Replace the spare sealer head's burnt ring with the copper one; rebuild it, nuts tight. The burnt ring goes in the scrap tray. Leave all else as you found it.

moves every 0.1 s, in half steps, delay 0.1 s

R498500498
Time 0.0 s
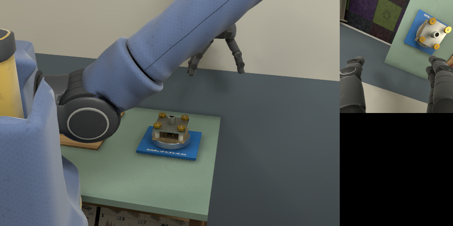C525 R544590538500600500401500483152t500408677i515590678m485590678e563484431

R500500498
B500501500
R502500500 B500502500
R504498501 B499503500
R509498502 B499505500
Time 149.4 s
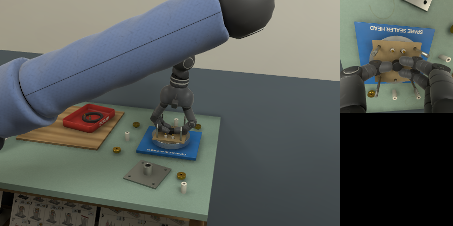C525 R507640511490600502402490518012t500480658i515515660m485516660e531517407

R498502498t500504499i500496498m500495497
Rt500501499i500499499m500498499
Rt500499500i500501500m500501500
Rt500498500i500502500m500502500
Rt500497500i500504500m500504500
Rt500496500i500504500m500504500
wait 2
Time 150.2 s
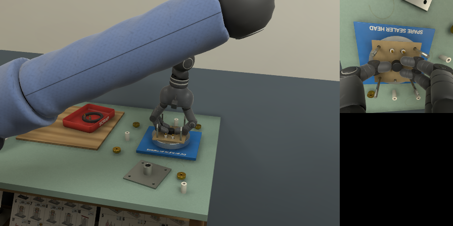C525 R507640511490600502402490518019t500477658i515519660m485519660e531517407

R500498500t500498501
R500486500
R500470498t500500501i500502500m500501500
R498446498t500502500
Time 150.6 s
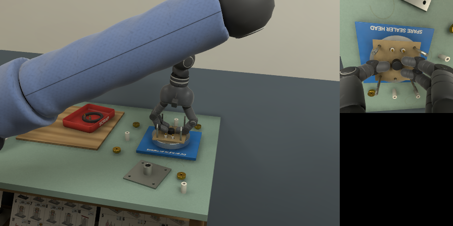C525 R507638511490600502402490518023t500475658i515520660m485521660e531517407

R498430498i500500501
R496438503500502500500t500503499i500498500m500498500
R493458514t500502500i500499500m500499500
R486480533498504500500t500503499i500498499m500498499
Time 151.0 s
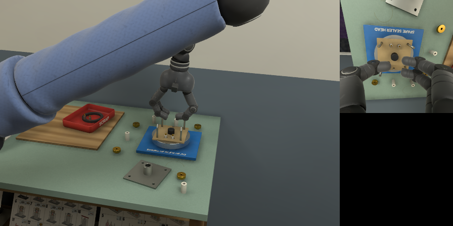C525 R506625512491600503402490519021t500477658i515520660m485520660e528511404

R480492553500506498500t500499500i500499500m500500501
R474502566500506498500t500500501i500500501
R475506568500506498500t500500501i500501501m500500501e509532574
R474508566500506498500e504532573
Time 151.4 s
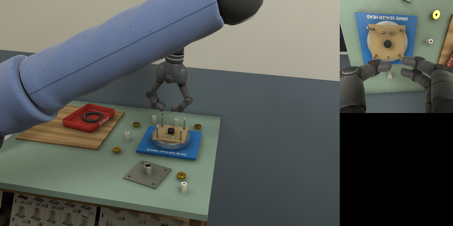C525 R502624524492600502403491523020t500478658i515520660m485520661e528513414

R476516562500506498500
R477526558502506498500
R478530555502506498500
R478532555502506498500
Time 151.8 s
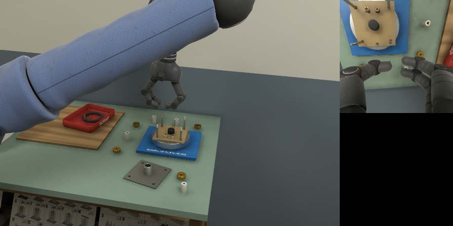C525 R498628537493600501404493527019t500478659i515520661m485520661e528518430

R478540553
R480548551502504498500e481502561
R484542542502504500500e478490551
R488528531502504500500e487498535
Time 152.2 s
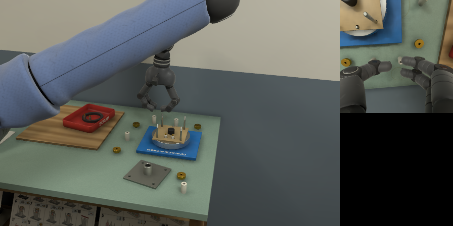C525 R493637549495600501405495530019t500478659i515520661m485520661e524518445

R493516516e497506515
hold
hold
hold
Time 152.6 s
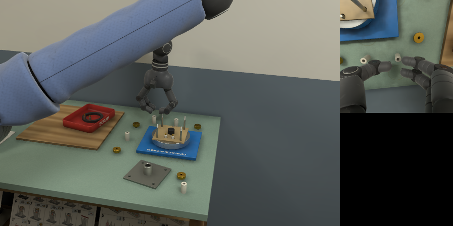C525 R492641552495600501405495532019t500478659i515520661m485520661e521517451

R497502496
R495510493
R491520487
R494528489
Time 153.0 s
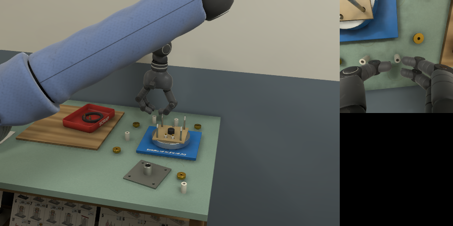C525 R492642552495600501405495532019t500478659i515520661m485520661e522518450

R497532495t500504500i500495500m500495500
R497526496t500505500i500494500m500494500
R498516498t500505500i500494499m500494499
Rt500504500i500494499m500494499
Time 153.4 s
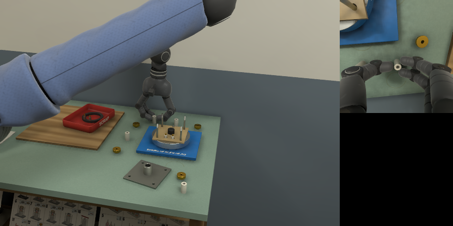C525 R491648551495600501405495532011t500482659i515516661m485515661e523521451

Rt500503500i500494500m500495500
Rt500503500i500495500m500495500
Rt500499500i500495500m500495500
Rt500501499i500499499m500499499
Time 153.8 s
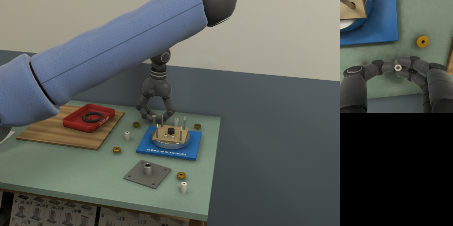C525 R491648551495600501405495532003t500485659i515510661m485510661e523521451

Rt500503498i500499498m500499498
Rt500504497i500499498m500499498
R500498498t500505498i500497499m500497499
R499486496i500497499m500497499
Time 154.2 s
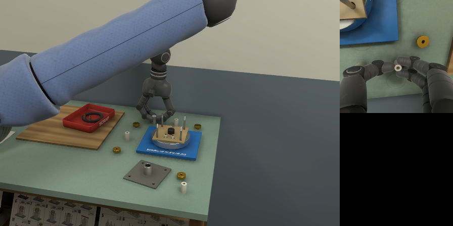C525 R491648551495600501405495532002t500485658i515510660m485510660e523521451

R499470494
R501448485502492500500
R505430473500482500500e495460464
R509422455500470500500e478426453
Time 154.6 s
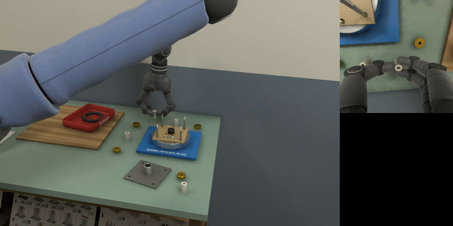C525 R492640549495600502404494528001t500486658i515510660m485510660e523519448

R515424442500460498500e474418440
R520432427500452498500e484436428
R522444418498446500500e491452424
R522462424498450500500e491462434
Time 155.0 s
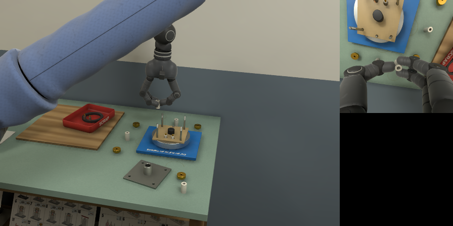C525 R496625536495600501400495496001t500486658i515510660m485510660e520504434

R516482438498458498500
R509500455498470498500
R507508472498482500500
R504508487498492500500
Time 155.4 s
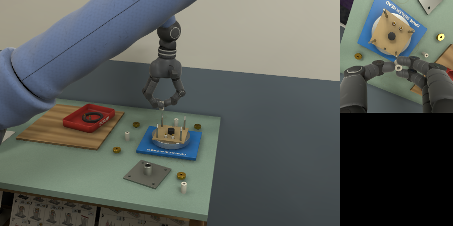C525 R499622524495600499405495469001t500486658i515510660m485510660e518498422

hold
R498500498
hold
hold
R500504498499500504500
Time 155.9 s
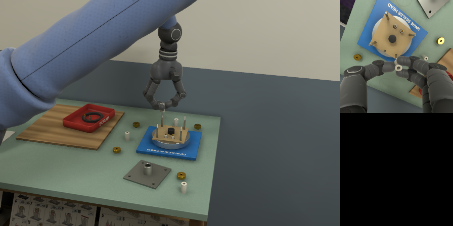C525 R499622523495600498406495467001t500486658i515510660m485510660e519498421

R502508500500500508500
R502514500499500506500
R498516498
R498522498
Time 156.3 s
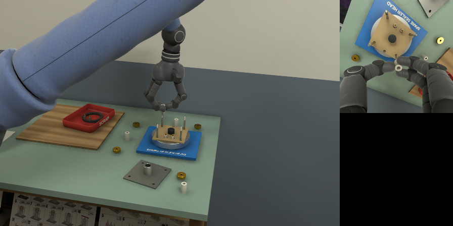C525 R500624523491600498406491467001t500486658i515510660m485510660e520500421

R498528498
R499536496
R499542496
R498540498
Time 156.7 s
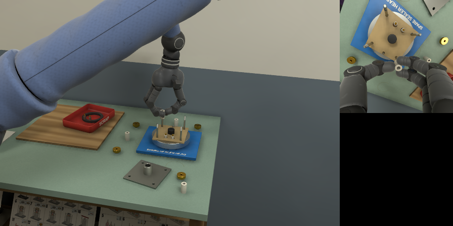C525 R500630523491600497406490467001t500486658i515510660m485510660e522504423

R498532498
R498520498
R498510498
R498504498
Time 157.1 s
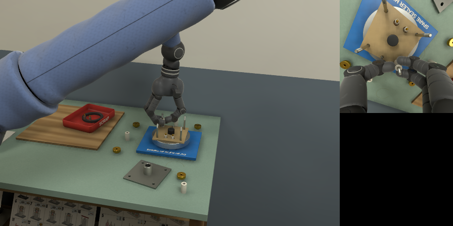C525 R500637523491600497406490467001t500487658i515510660m485510660e524508425

hold
hold
R500500498
hold
hold
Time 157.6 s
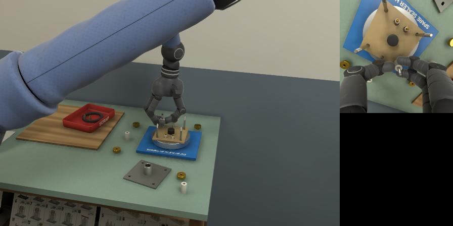C525 R500637523491600498406491467000t500487658i515509660m485510660e524508425

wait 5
Ri500497499m500497499
Rt500501499i500500499m500500499
Rt500496500i500505500m500505500
Rt500493500i500509500m500509500
Rt500493501i500509501m500509501
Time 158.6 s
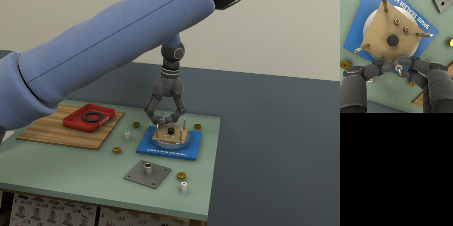C525 R500638523491600497406491467005t500485658i515512659m485512659e524508425

Ri500508501m500508501
Ri500503500m500503500
hold
R498496498m500499500
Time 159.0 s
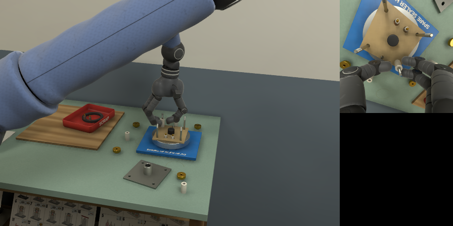C525 R500638523491600497406491467019t500479659i515520660m485520660e524508425

R498486498
R498472498
R498450498
R499434496
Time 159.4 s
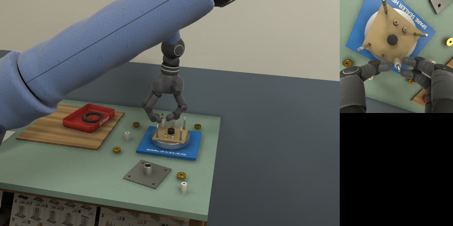C525 R500633523491600497406491467019t500479659i515520660m485520660e523506424

R501442485m500501500
R504464471500498500500
R509484445500494500500
R515494420500492498500
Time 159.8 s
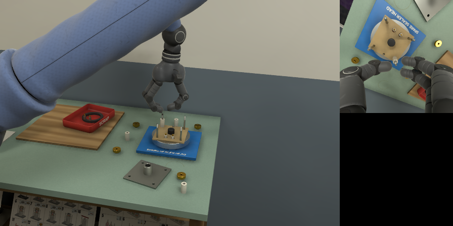C525 R500623519491600498406491466019t500479659i515520660m485520660e521500418

R521498398500490498500e488476411
R522500386500488498500e482472400
R523500379500488498500e477472394
R523500379500488498500
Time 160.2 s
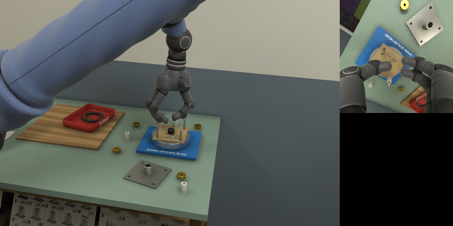C525 R505623497493600498409492459019t500479659i515520660m485520660e518496399

R523502379500488498500
R523508381498488498500
R524528383497488496500
R522550386499488496500
